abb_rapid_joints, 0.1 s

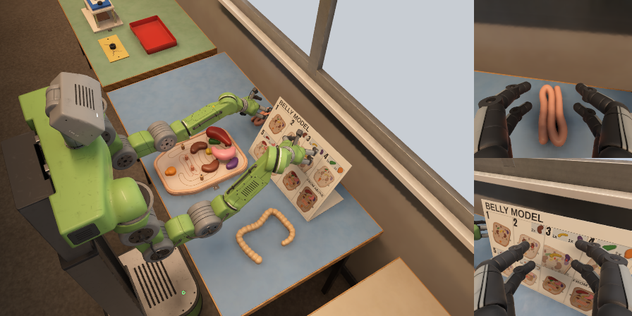R joints 4 9 71 52 54 -99 100, 714 -145 259, 74 34 -58, 41 -91 0, 71, tips 18 -44 147, 18 43 147, -18 38 147, -18 -38 147. L joints 3 17 56 27 9 -52 110, 812 253 77, 81 11 -58, 13 -99 0, 70, tips 18 43 147, 18 -43 147, -18 -43 147, -18 43 147. Torso joints 599. Base. Camera 87 -772 1316, 30 53 -79, 87 -50 0
T_ROB_R: MoveAbsJ [4.2,9.0,71.4,52.4,53.6,-99.4,100.0], vmax, fine, tool0;
T_ROB_R: g_MoveTo 71.0;
T_ROB_R: Set_thumb [18.4,-43.8,146.5];
T_ROB_R: Set_index [18.4,43.2,147.1];
T_ROB_R: Set_middle [-18.4,38.1,146.9];
T_ROB_R: Set_ring [-18.4,-38.3,147.0];
T_ROB_L: MoveAbsJ [3.1,16.8,55.6,27.4,8.5,-52.4,110.0], vmax, fine, tool0;
T_ROB_L: g_MoveTo 69.8;
T_ROB_L: Set_thumb [18.4,42.9,146.8];
T_ROB_L: Set_index [18.4,-42.9,147.1];
T_ROB_L: Set_middle [-18.4,-43.1,146.8];
T_ROB_L: Set_ring [-18.4,43.3,146.9];
Set_torso [598.9];
Set_base [0.0,0.0,0.0];

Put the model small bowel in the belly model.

T_ROB_R: Set_thumb [18.4,-43.4,146.5];
T_ROB_R: Set_index [18.4,42.9,147.1];
T_ROB_R: Set_middle [-18.4,38.5,146.9];
T_ROB_R: Set_ring [-18.4,-38.0,147.0];
T_ROB_L: MoveAbsJ [3.3,19.9,50.0,25.5,6.7,-47.1,108.8], vmax, fine, tool0;
T_ROB_L: Set_thumb [18.4,43.1,146.8];
T_ROB_L: Set_index [18.4,-43.2,147.1];
T_ROB_L: Set_middle [-18.4,-43.6,146.8];
T_ROB_L: Set_ring [-18.4,43.6,146.9];
